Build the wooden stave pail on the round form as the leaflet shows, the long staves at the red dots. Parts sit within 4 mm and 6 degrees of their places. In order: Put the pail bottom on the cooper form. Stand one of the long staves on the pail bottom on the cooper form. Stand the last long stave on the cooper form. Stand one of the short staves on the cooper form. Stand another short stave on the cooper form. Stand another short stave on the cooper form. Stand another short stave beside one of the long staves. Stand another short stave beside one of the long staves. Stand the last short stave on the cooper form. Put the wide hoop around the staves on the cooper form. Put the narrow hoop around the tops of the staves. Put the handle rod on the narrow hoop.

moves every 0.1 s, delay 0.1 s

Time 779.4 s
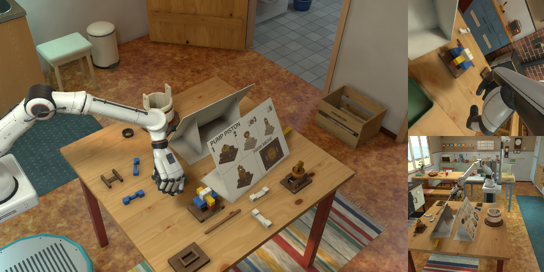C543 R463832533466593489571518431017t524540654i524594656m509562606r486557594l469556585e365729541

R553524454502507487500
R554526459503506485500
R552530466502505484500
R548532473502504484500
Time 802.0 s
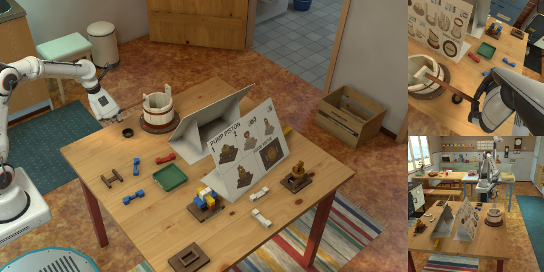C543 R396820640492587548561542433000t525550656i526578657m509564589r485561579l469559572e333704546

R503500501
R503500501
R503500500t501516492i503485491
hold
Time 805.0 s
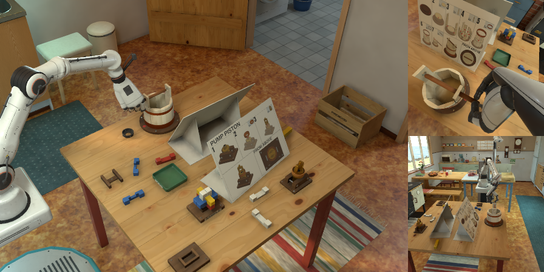C543 R420820660493587548561542433000t525550656i526578657m509564589r485561579l469559572e348721563

R503500501
R504500501
R504501501
R504500501
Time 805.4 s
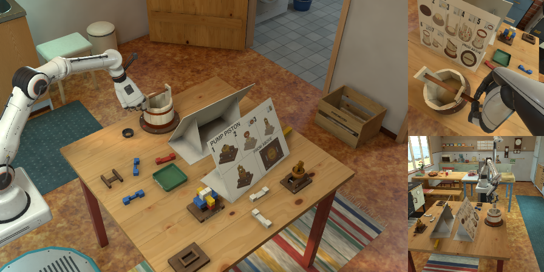C543 R421820661493587548560542432000t525550656i526578657m509564589r485561579l469559572e349722564

R503500501
R502500500t500516491
hold
R500500499
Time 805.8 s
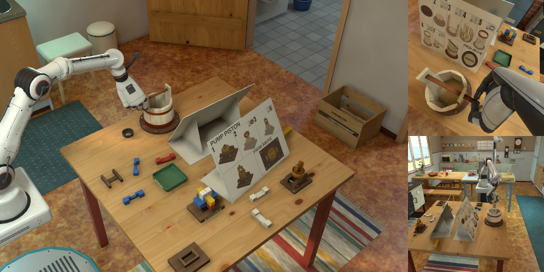C543 R423820662493587548560542432000t525550656i526578657m509564589r485561579l469559572e350724565

hold
hold
R501501499
R503500501
R505500502
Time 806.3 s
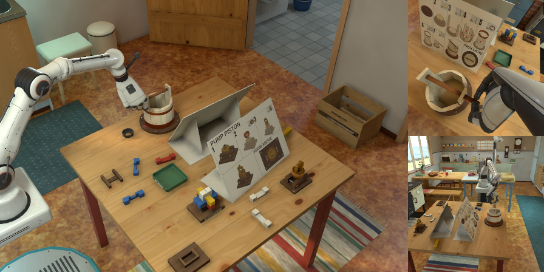C543 R423820662493587548560542432000t525550655i526578657m509564589r485561579l469559572e350724566

R506500503
R506500503
R506500504
R506501504
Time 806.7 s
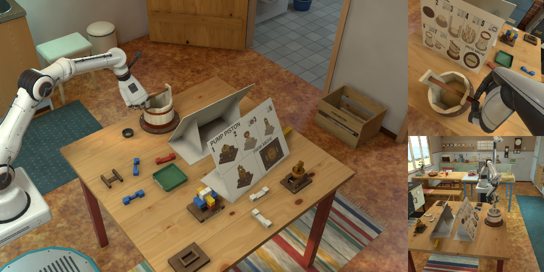C543 R426820664493587548560542432000t525550655i526578657m509564589r485561579l469559572e351727567

R506500504
R505500503
R504501502
hold
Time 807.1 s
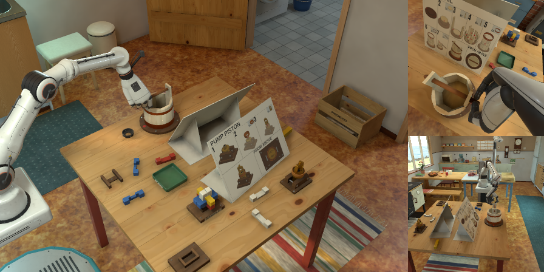C543 R428820666493587548560542432000t524550655i526578657m509564589r485561579l469559572e353730569

hold
hold
R499501498
R499501497
hold
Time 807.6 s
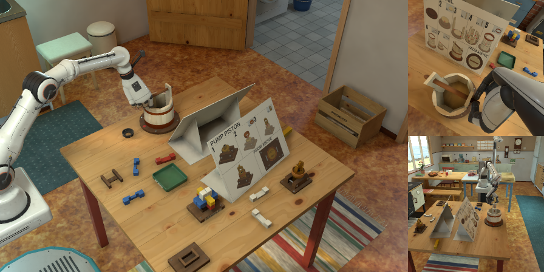C543 R429820667493587548560542432000t524550655i526578657m509564589r485561579l469559572e354731570

R499501498
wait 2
Rt500512494i502489494
Rt500504498i501496498
Rt500499500i500501500
Rt500498500
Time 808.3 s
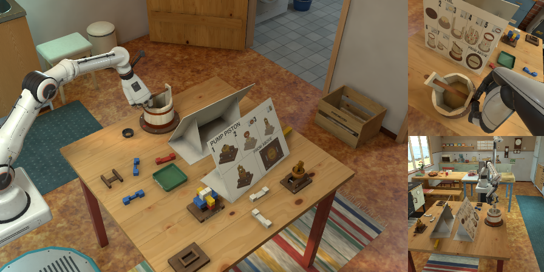C543 R428820667493587548560542432000t524550655i526578657m509564589r485561579l469559572e353730569

Rt500498500i500503500
Rt500497500i500503500
Rt500494500i499507500m500499502r500499502l500499502
Rt500489499i498512499m500499508r500500505
